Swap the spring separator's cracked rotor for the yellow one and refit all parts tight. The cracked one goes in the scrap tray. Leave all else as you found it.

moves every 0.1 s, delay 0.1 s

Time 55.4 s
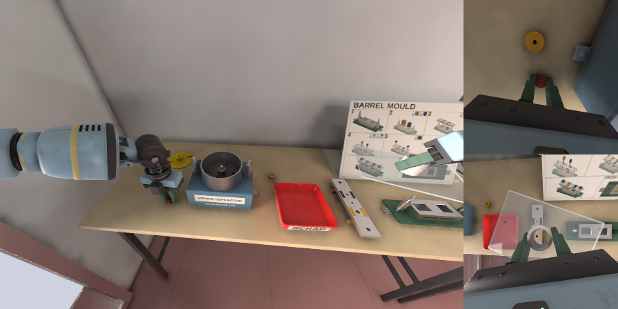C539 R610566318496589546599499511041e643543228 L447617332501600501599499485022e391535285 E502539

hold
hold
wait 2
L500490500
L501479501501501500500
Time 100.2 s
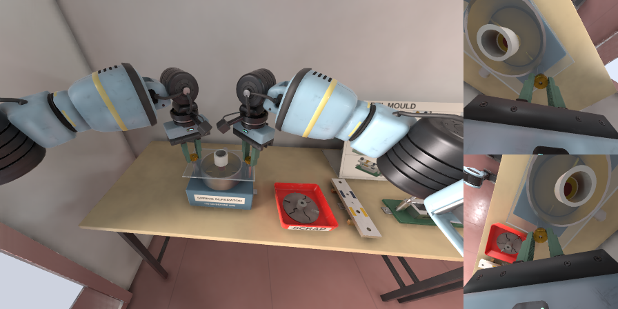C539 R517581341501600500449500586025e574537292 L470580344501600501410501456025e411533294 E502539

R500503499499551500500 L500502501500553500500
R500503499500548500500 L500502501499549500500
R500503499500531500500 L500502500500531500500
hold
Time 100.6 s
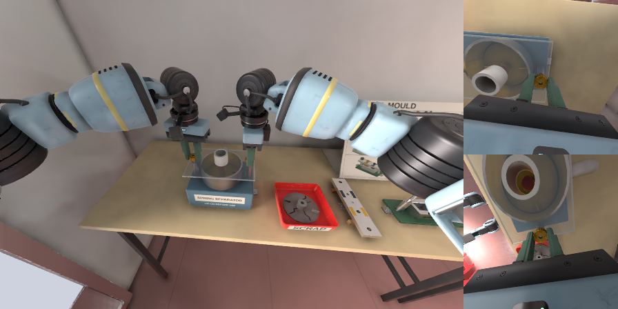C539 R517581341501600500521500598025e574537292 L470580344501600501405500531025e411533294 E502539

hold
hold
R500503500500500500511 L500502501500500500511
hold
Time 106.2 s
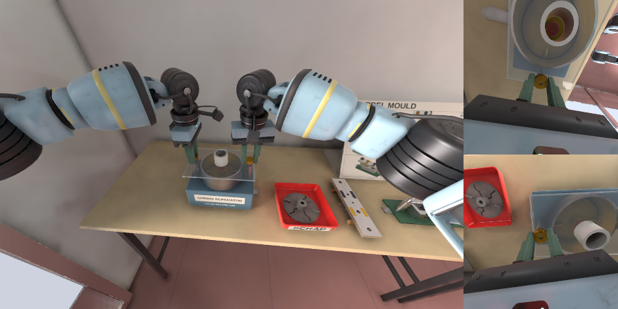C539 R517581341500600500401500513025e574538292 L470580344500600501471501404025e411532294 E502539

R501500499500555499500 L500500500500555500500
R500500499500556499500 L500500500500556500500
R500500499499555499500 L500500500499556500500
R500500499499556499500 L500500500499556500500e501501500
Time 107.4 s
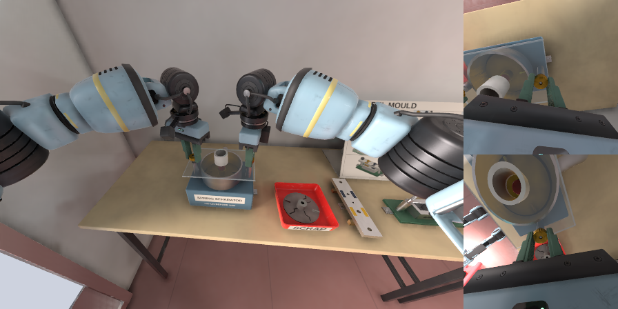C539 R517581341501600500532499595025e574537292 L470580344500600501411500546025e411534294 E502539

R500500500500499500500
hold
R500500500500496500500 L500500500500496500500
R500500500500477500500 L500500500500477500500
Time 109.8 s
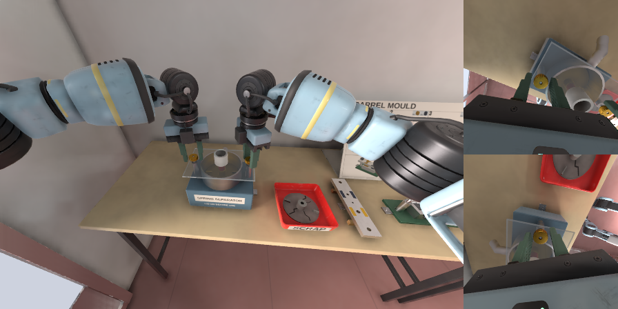C539 R517581341501600500552499414036e574539292 L470580344500600501593499538036e412524293 E502539

R500499500500444500500 L500500500500445500500
R500500500500445500500 L500500500500445501500e501492497
R500500500500445500500 L500500500500444501500
R500500500500445500500 L500500500500445500500
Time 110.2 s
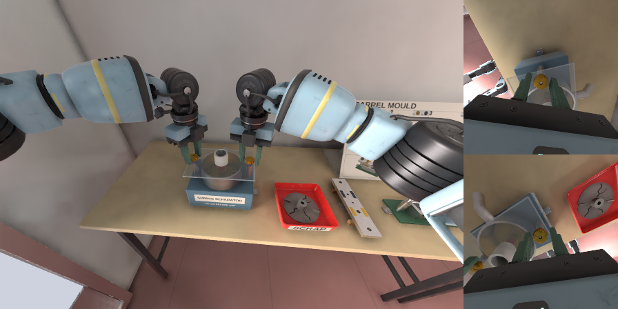C539 R517581341501600500596499471036e573539292 L470580344501600501544499590036e413523292 E502539

R500500500499447500464 L500500500500448500464
R500500500499465500500 L500500500500465500500
R500500500500484500500 L500500500500484500500
R500500500500498500500 L500500500500497500500
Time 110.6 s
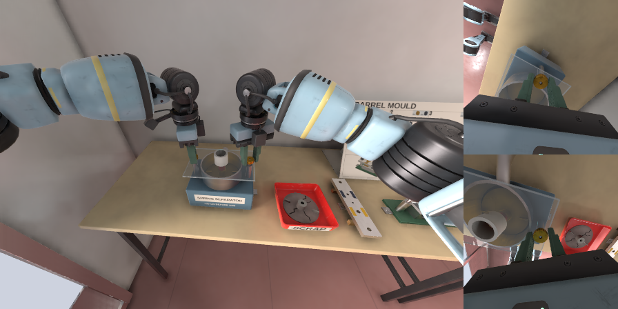C539 R517581341501600499591499541026e573540292 L470580344501600501474499597026e413520292 E502539

R500500500500508500500 L500500500500507500500
R500501500500527500500 L500500500500527500500e500500500
R500501500500546500500 L500500500500546500500
R501501500501554500500 L500500500500554500500
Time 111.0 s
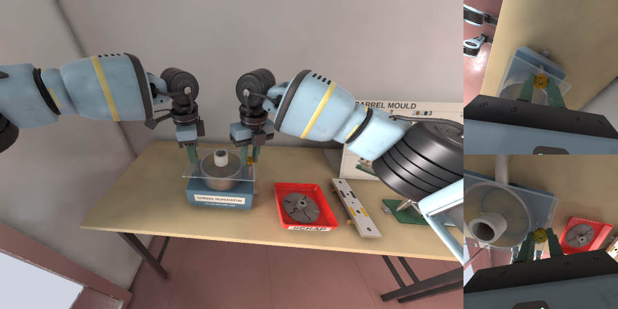C539 R517581341501600499598499518025e573540292 L470580344501600501498499600025e413521292 E502539

R501501500501555499500 L500500500500556500500
R501501500500555499500 L500500500500556500500
R501501500500556499500 L500500500500556500500
R501501500500556499500e501496499 L500500500500555500500
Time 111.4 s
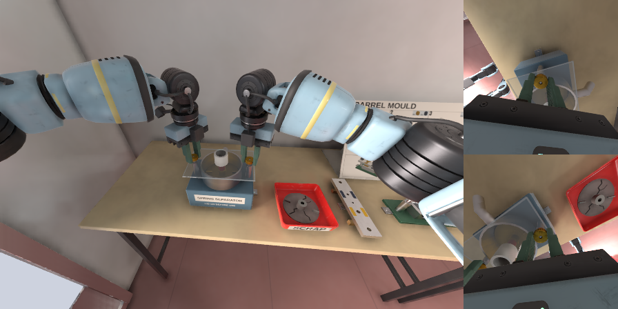C539 R517581341501600500579499439025e573540292 L470580344500600501573499568025e412525293 E502539

R501501500500556499500 L500500500499555499500
R501501500500556499500 L500500500499556499500e500503501
R501501500500555499500 L500500500500556500500
R501501499500555499500 L500500500500555500500
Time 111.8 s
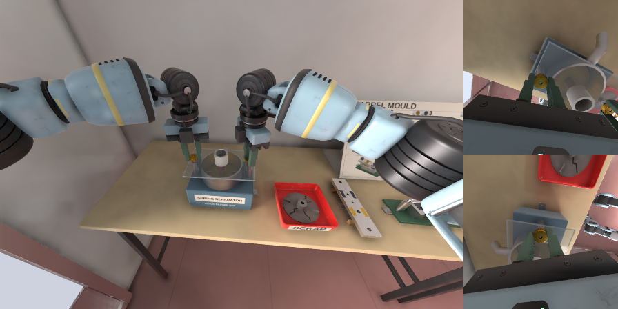C539 R517581341500600500518500402025e574539292 L470580344501600500600499502025e412526293 E502539

R501501499500556499500 L500500500500555500500
R501501499500556499500 L500500500500556499500
R501501499500556499500 L500500500500556499500
R501501499500555499500 L500500500500555499500
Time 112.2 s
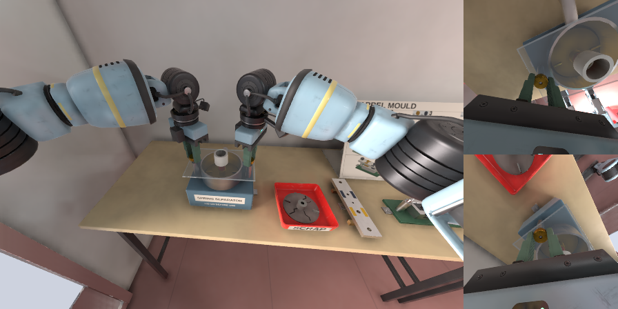C539 R517581341500600500431500427025e574538292 L470580344500600501561500421025e412529294 E502539

R501501499500556499500 L500500500500556499500e500502501
R501501499500556499500 L500500500500556499500
R501501499500555499500 L499500500500556500500
R501501499500556499500 L499500500500556500500
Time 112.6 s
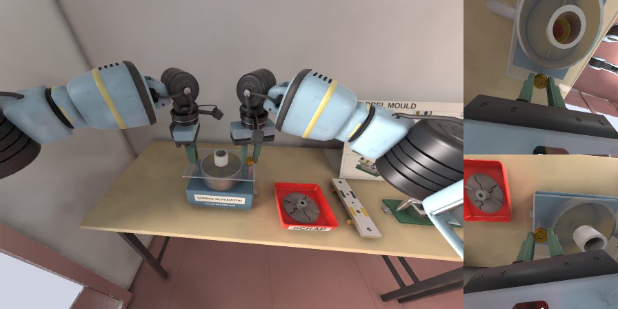C539 R517581341500600500400500502025e574538292 L470580344501600501482501402025e411531294 E502539

R501501499500556499500 L500500500499556500500
R501501499499555499500 L500500500499555500500
R501501499499555499500 L500500500500555500500e500501500
R500501499500555499500 L500500500500555500500
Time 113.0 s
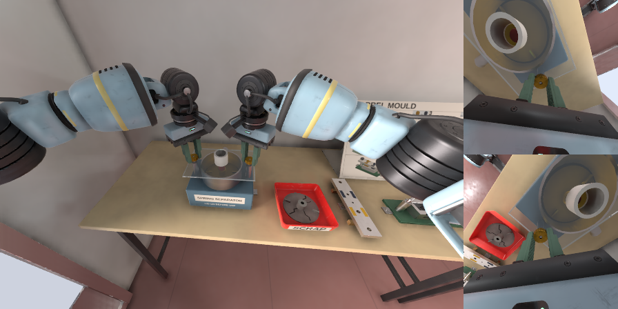C539 R517581341500600500427500569025e574538292 L470580344501600501421501439025e411533294 E502539

R500501499500556499500 L500500500500556500500
R500501499500556499500e500495499 L500500500500556500500
R500501499500552499500 L500500500500552500500
R500501499499532499500 L500500500500533500500
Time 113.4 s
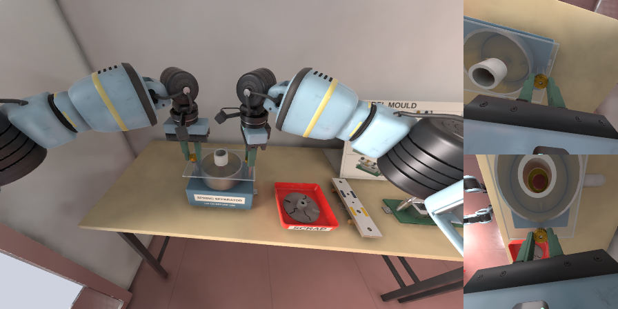C539 R517581341501600500502500600025e574537292 L470580344501600501402500518025e411533294 E502539

R500501499499512500500
hold
hold
R500501499500499500511 L500500500499500500511
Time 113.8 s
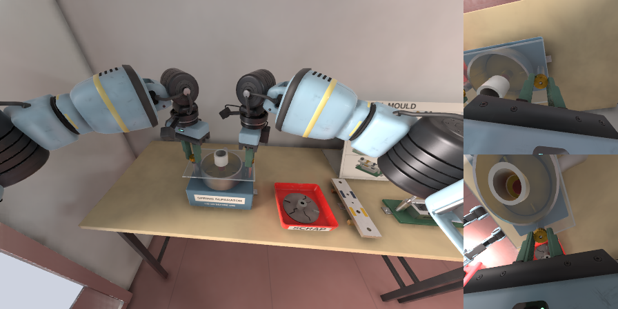C539 R517581341501600500531500595025e574537292 L470580344501600501411500546025e411534294 E502539

hold
L500500500500500500500
hold
R500499500500496500500 L500500500500496500500
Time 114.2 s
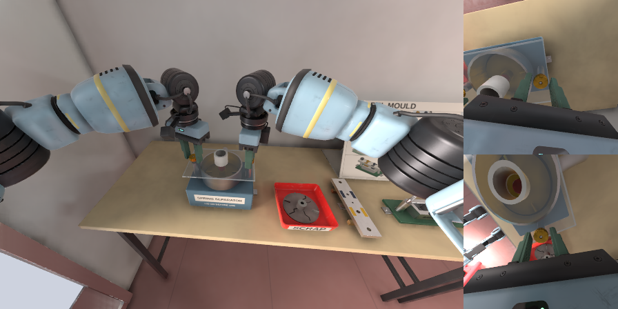C539 R517582341501600500531500595036e574537292 L470580344500600501411500546036e411534294 E502539

R500500500499477500500 L500500500500477500500
R500500500499456500500 L500500500500456500500
R499500500500446500500 L500500500500446500500
R500499500500445500500 L500500500500445500500e500495499
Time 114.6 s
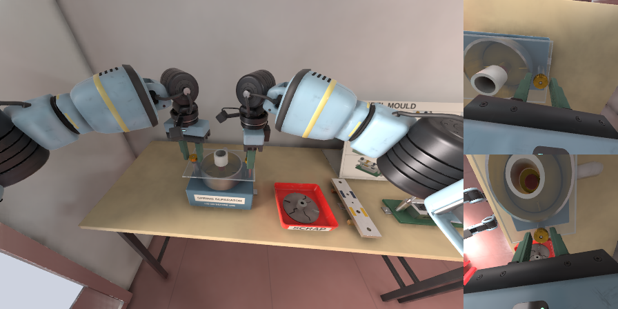C539 R517582341501600499497501600036e574537292 L470580344501600501401501513036e411534294 E502539

R500500500500444500500 L500500500500444500500
R500500501500445500500 L500500500500445500500
R500500501499444500500 L500500500500445500500
R500500500499444500500 L500500500500444500500e500494499
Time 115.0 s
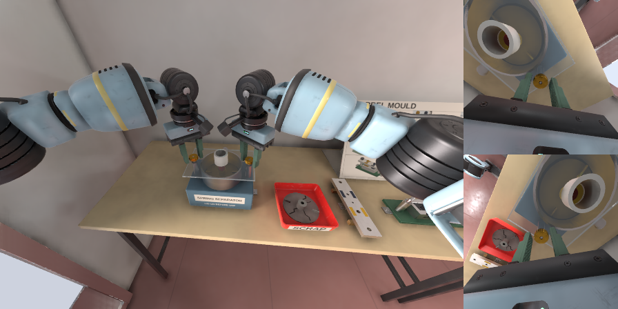C539 R517581341502600500418501557036e573538292 L470580344501600501431501428036e411532294 E502539

R500500500500445501500 L500500500500444500500
R500500500500445501500 L500500500500445501500
R500500500499445500500 L501500500500445501500
R500500500500444500500 L500500500500444500500
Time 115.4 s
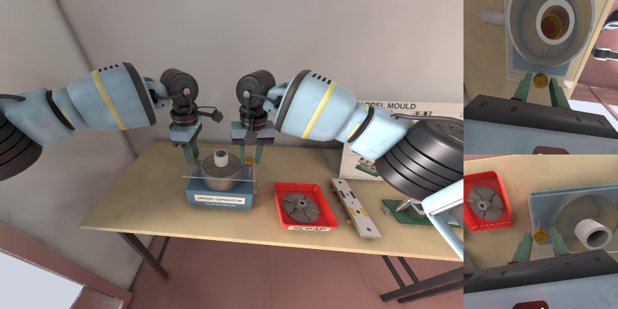C539 R517582341501600500403501477036e573539292 L470580344500600501507501400036e411530294 E502539

R500500500500444500500 L500500500500444500500e499495498
R500500500500445500500 L500500500500445500500
R500500500499444500500 L500499500500445500500
R501500500499445500500 L500500500500445500500e500493498
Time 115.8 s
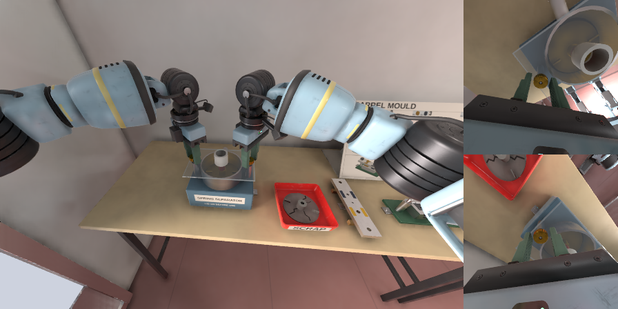C539 R517581341501600500452501412036e573539292 L470580344501600501579500438036e411529293 E502539

R500500500499444501500 L500500500500444501500
R500500500500444501500 L500500500500444501500
R500500500500445500500 L500500500500444500500
R500500500500445500500 L500500500500445500500
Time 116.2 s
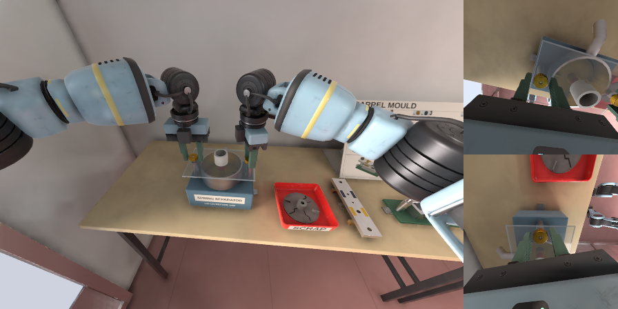C539 R517581341501600500524499403036e574539292 L470580344500600501600499508036e412526293 E502539

R499500500499444500500 L499500500500445500500e501491498
R500500500499445500500 L500500500500445501500
R500500500500444500500 L500500500500444501500
R501500500500444500500 L500500500500444500500
